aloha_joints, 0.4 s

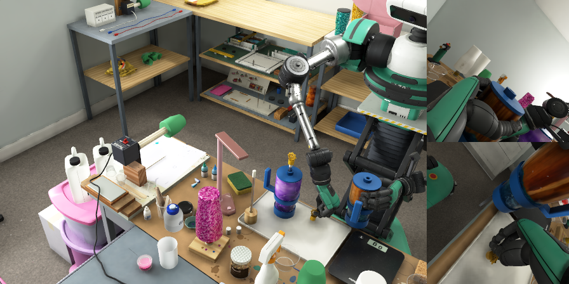R joints 88 24 -116 78 99 -41 -50, 506 -55 41, 19 -28 -94, -8 95 -30, 0, tips 20 52 120, 26 56 126, 5 39 118, -10 43 56, -22 42 50. L joints 41 53 -89 112 103 54 23, 452 48 178, 50 -86 -5, -85 -48 -23, 69, tips 36 -6 123, 20 -93 124, 3 -89 125, -14 -86 122, -29 -85 109. Torso joints 286. Base. Camera 1502 286 1051, -63 -51 -58, -63 78 0
[0.709, 0.921, -1.557, 1.954, 1.804, 0.942, 0.400, 0.72, 0.036, -0.006, 0.123, 0.020, -0.093, 0.124, 0.003, -0.089, 0.125, -0.014, -0.086, 0.122, -0.029, -0.085, 0.109, 1.530, 0.426, -2.019, 1.367, 1.732, -0.716, -0.875, 0.00, 0.020, 0.052, 0.120, 0.026, 0.056, 0.126, 0.005, 0.039, 0.118, -0.010, 0.043, 0.056, -0.022, 0.042, 0.050, 0.286, 0.000, 0.000, 0.000]

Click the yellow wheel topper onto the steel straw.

[0.709, 0.922, -1.557, 1.957, 1.805, 0.942, 0.397, 0.57, 0.029, -0.066, 0.105, 0.021, -0.053, 0.119, 0.004, -0.069, 0.122, -0.013, -0.077, 0.122, -0.029, -0.084, 0.110, 1.527, 0.425, -2.019, 1.364, 1.730, -0.713, -0.875, 0.00, 0.020, 0.075, 0.107, 0.019, 0.033, 0.117, 0.005, 0.036, 0.117, -0.010, 0.043, 0.056, -0.021, 0.041, 0.051, 0.287, 0.000, 0.000, 0.000]
